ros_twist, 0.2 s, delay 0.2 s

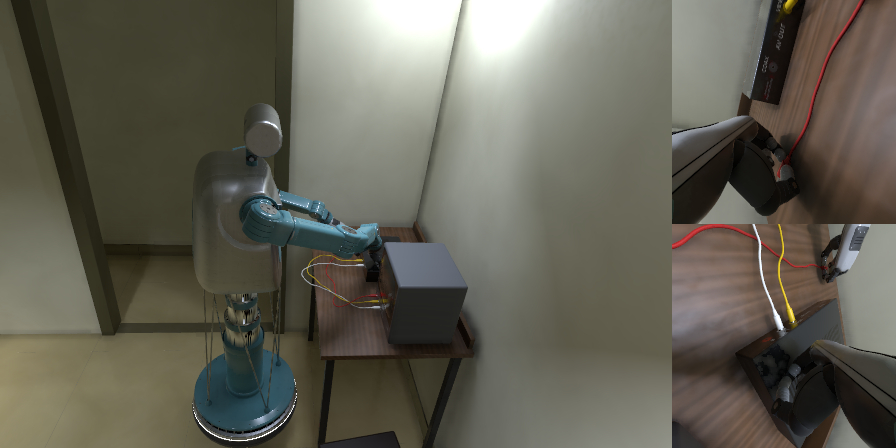R 586 4 62, 43 -41 -81, 16 91 -38, 0, tips 17 39 106, 20 48 107, 7 45 63. L 504 367 -1, 20 42 -88, -91 42 0, 1, tips 18 -35 106, 19 -57 107, 6 -44 69. Base. Camera -92 -1327 1149, 28 81 -51, 96 -27 8

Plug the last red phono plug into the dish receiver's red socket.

right_twist: {linear: {x: 0.000, y: 0.000, z: 0.000}, angular: {x: 0.00, y: 0.00, z: 0.00}}
right_gripper: {position: 0.000}
right_thumb: {thumb_x: 0.000, thumb_y: 0.000, thumb_z: 0.000}
right_index: {index_x: 0.000, index_y: 0.000, index_z: 0.000}
right_middle: {middle_x: 0.000, middle_y: 0.000, middle_z: 0.000}
left_twist: {linear: {x: 0.003, y: -0.002, z: 0.041}, angular: {x: 0.00, y: 0.00, z: 0.00}}
left_gripper: {position: 0.000}
left_thumb: {thumb_x: 0.003, thumb_y: 0.005, thumb_z: 0.003}
left_index: {index_x: 0.000, index_y: 0.000, index_z: 0.000}
left_middle: {middle_x: 0.000, middle_y: 0.000, middle_z: -0.009}
cmd_vel: {linear: {x: 0.000, y: 0.000}, angular: {z: 0.00}}
